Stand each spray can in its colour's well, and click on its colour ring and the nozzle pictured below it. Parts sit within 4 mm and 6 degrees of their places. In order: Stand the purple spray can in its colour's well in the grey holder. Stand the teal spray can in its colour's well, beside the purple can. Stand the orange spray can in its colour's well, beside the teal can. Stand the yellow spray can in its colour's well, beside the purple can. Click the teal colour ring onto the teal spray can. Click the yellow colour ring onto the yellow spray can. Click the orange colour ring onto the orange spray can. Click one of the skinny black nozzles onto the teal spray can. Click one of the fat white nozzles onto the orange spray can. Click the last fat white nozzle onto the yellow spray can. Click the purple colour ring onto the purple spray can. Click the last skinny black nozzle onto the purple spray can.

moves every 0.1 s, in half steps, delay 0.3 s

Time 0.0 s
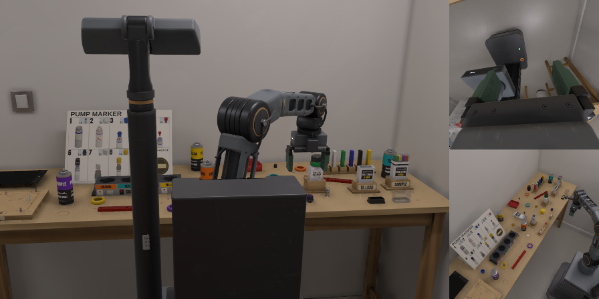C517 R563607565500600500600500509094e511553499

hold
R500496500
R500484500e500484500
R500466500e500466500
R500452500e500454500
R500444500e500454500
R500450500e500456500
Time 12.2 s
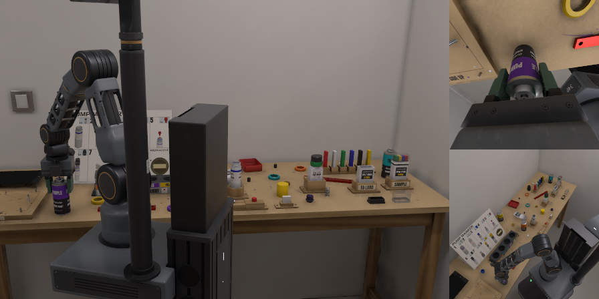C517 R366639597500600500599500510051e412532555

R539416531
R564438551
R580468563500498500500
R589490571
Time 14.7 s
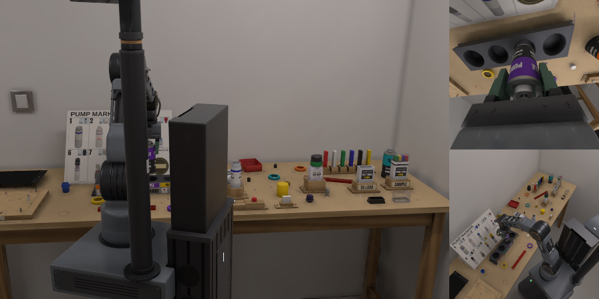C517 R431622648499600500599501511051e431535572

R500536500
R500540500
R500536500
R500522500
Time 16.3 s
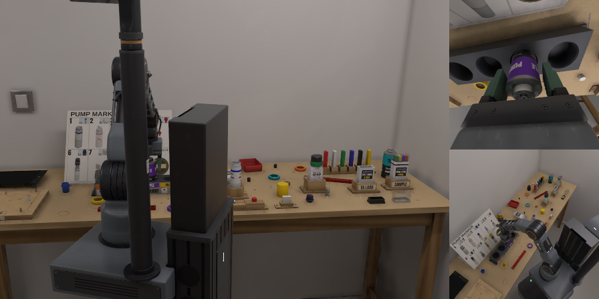C517 R432637647500600500599500511062e431538578

R504444501
R519422505
R538420510
R566432519
R588456524
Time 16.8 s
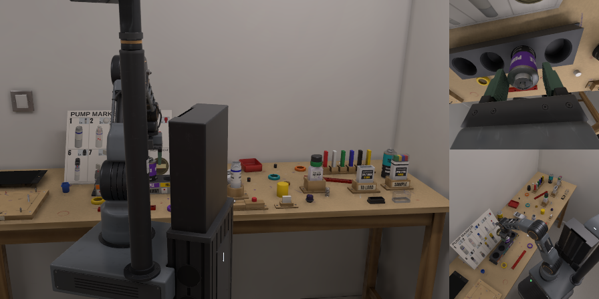C517 R433627648500600500599500511062e432536574

R601478526
R603488528
R603492528
R605494529
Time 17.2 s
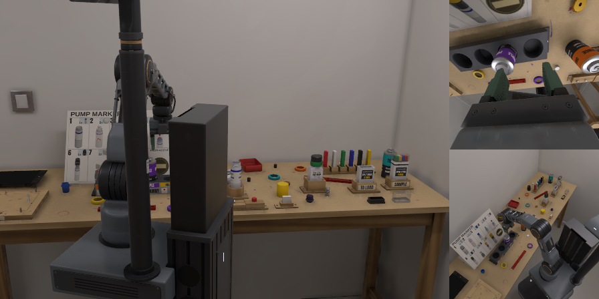C517 R448617652499600500599501511062e435536573

R605494529
R606492527
R603492528
R605492529
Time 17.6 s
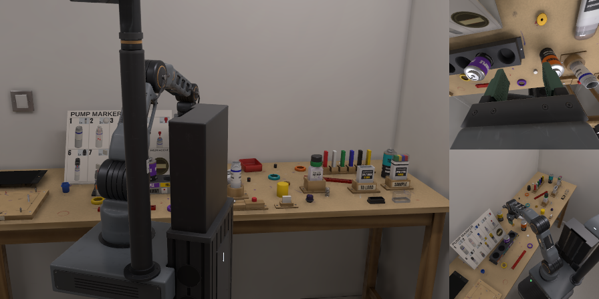C517 R469615658499600500599501511062e443540579

R597494528
R585494524
R569496519
R551496512
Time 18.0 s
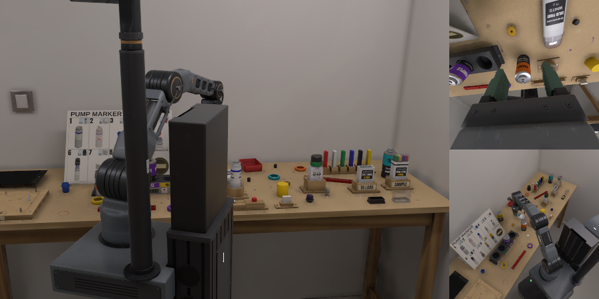C517 R491613663499600500599501511062e454549587

R528498507
hold
hold
hold
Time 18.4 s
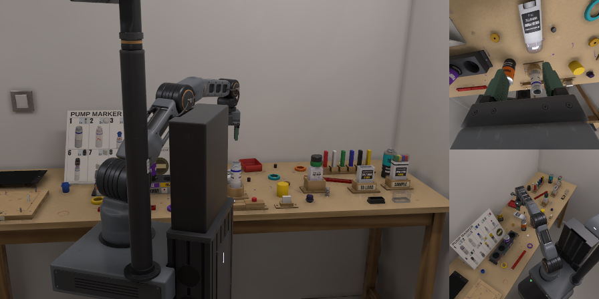C517 R505612667499600500599501511062e462559593

B497500503
B490500511
B479500525
R500500500 B467499539
B457498551
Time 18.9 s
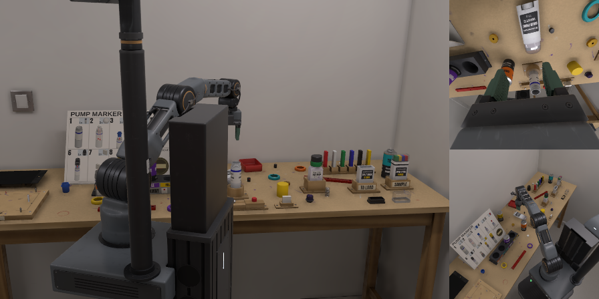C517 R505612667500600500599500511062e463560594

B449497561
R500500500 B442496567
R499500502 B435496573
B432495576
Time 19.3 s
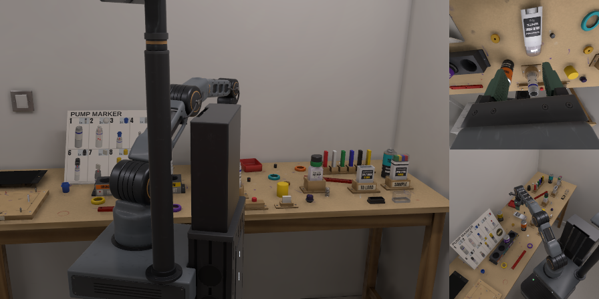C517 R504612670500600500598500521062e469560592

B431495579
B432495578
B435495572
B439496568
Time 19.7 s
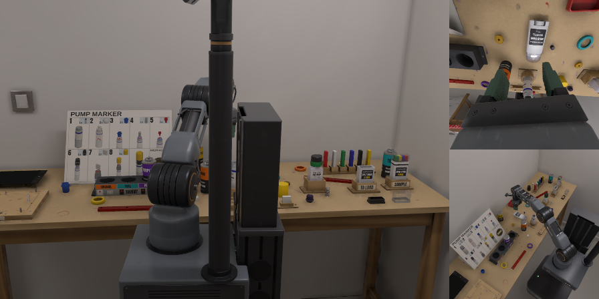C517 R500612675500600500591500540062e482560592

B446496561
R500500500 B455497549
B464498539
B475499526
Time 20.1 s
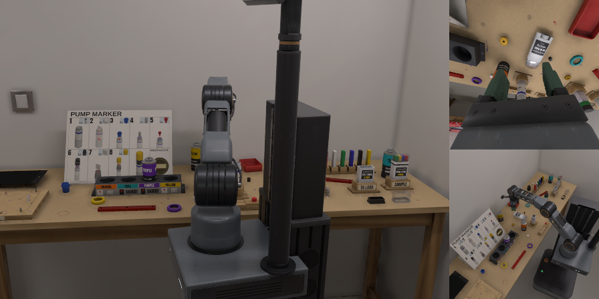C517 R495612680500600500579500562062e499560596

R500500500 B487499514
R500500500 B494499502
B491499491
B480499481
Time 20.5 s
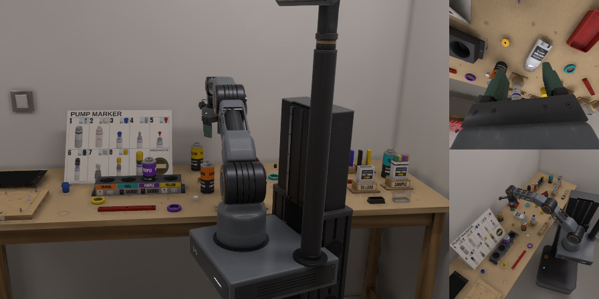C517 R493612682500600500572500570062e504560598

B468500468
R506500502 B458501454
B451502444
R503500500 B443503438
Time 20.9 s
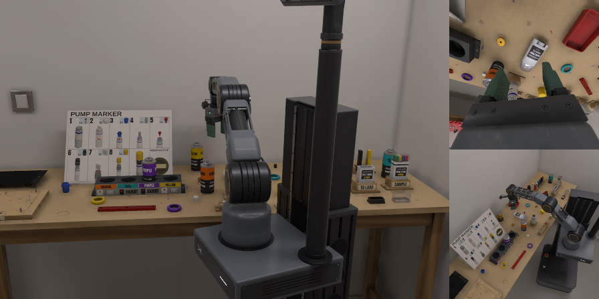C517 R498612684500600500573500568062e509561600

B437504433
B433504430
B431505428
R501498498 B430505427
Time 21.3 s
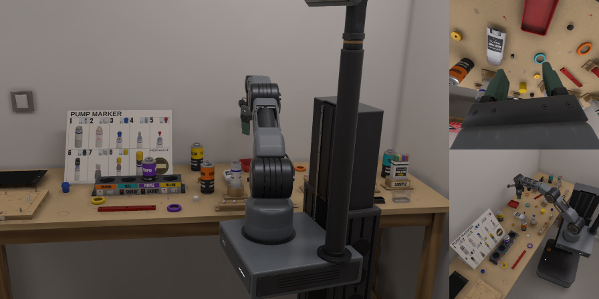C517 R538612694500600500582500558062e536561609

B430505428
B434505434
B440505439
B446504447
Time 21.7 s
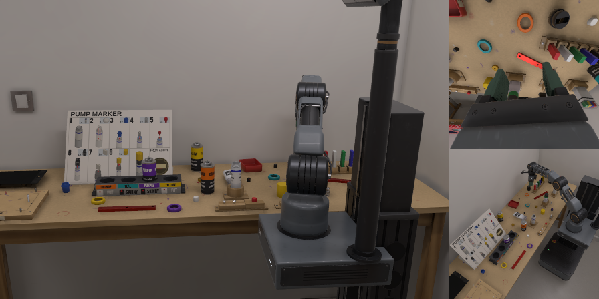C517 R603612698500600500593500538062e588561615

R497500500 B454503457
B463502467
B474502476
B484502486
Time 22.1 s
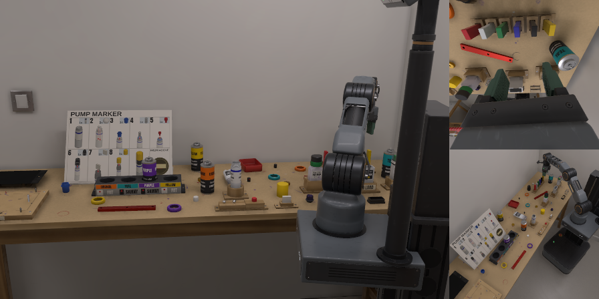C517 R648612691499600500597501522062e614561614

R497500500
hold
hold
hold
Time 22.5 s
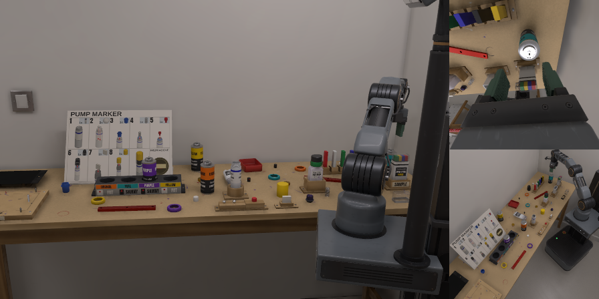C517 R671612685499600500599501515062e631561611

R500500500
hold
hold
R506510505500502500504 B500500500
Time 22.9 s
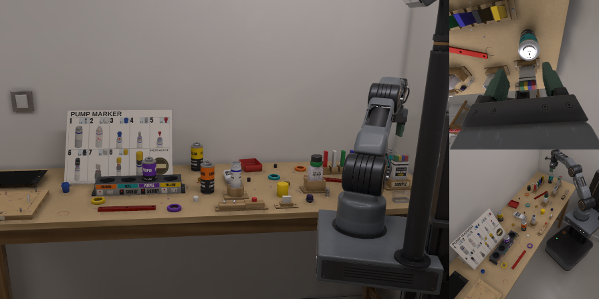C517 R670612686500600500599500515062e631560611

R513518510500504500500
R515522510500506500500
R512518507500506500500
R508510503
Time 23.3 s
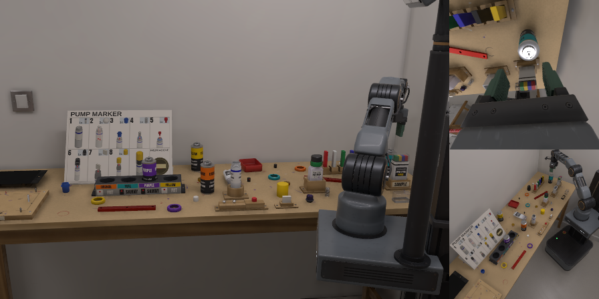C517 R670613686500600500599500514062e631561611

hold
hold
hold
hold
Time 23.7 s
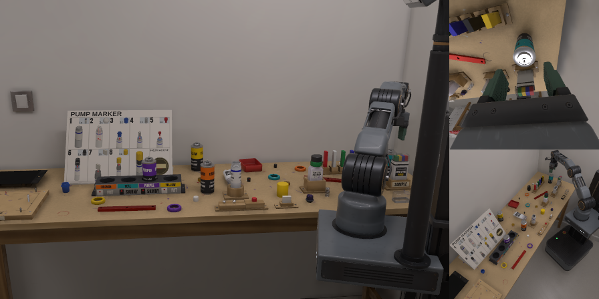C517 R673617688500600500599500511066e633565613

hold
R499520502
R500540503
R500558503
R499560502501500498500
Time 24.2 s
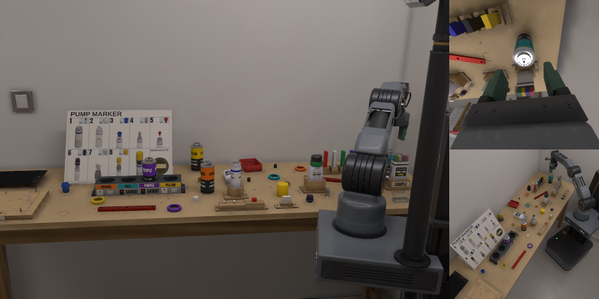C517 R673617688500600500599500511066e633565613

R498562499
R500556500
R500550500
R500538500
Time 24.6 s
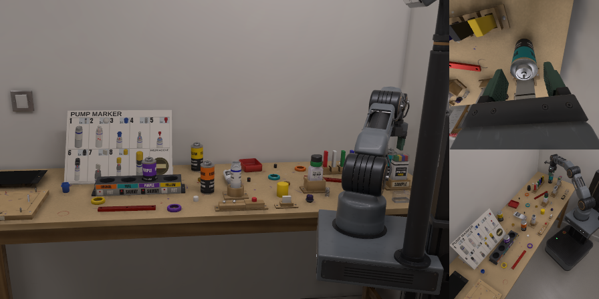C517 R673629688500600500599500511066e633567614

R500522500
R500508500
hold
R500498500500500500479
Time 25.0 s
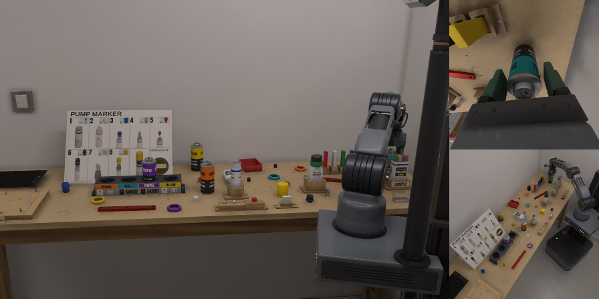C517 R673638688500600500599500511066e634569615

hold
hold
hold
hold
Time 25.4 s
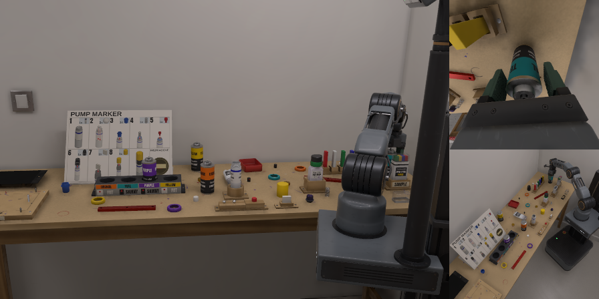C517 R673639688500600500599500511066e634569615

hold
hold
R500498500500500500491
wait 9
R498470499
R494442498
R480418497
